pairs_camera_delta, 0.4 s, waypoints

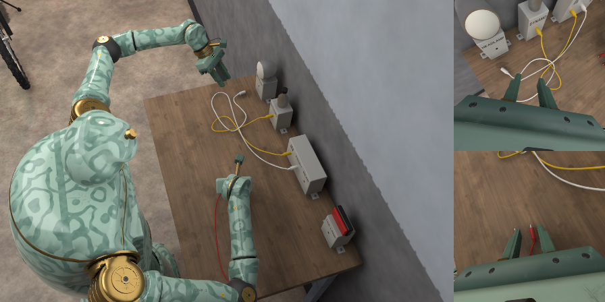R 18 103 1346, -5 -3 100, 100 -6 5, 34. L -10 -262 1472, 52 67 52, -47 74 -48, 34. Base. Camera 1226, 0 -55 -84

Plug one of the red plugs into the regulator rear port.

R: position x=+4 y=+20 z=+26 rotation rx=+0.0 ry=-0.3 rz=-0.3 | L: position x=+0 y=+0 z=+0 | base forward=+0 left=+0 turn_left=+0.0
